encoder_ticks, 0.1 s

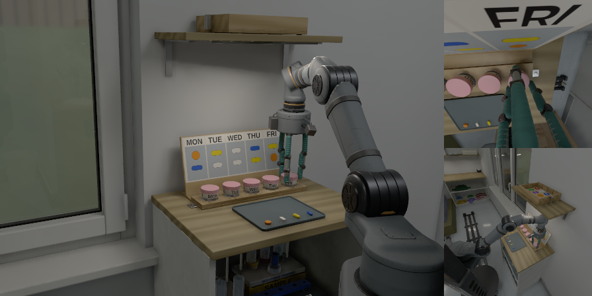R joints 74 -12 39 61 -29 96 -84, 319 -541 847, 1 -1 -100, -11 -99 1, 49. Torso joints 566. Base. Camera 183 742 1253, 26 -93 -25, -96 -27 2
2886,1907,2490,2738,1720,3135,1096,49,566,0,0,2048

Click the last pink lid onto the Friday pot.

2881,1914,2493,2717,1705,3169,1080,40,565,0,0,2048
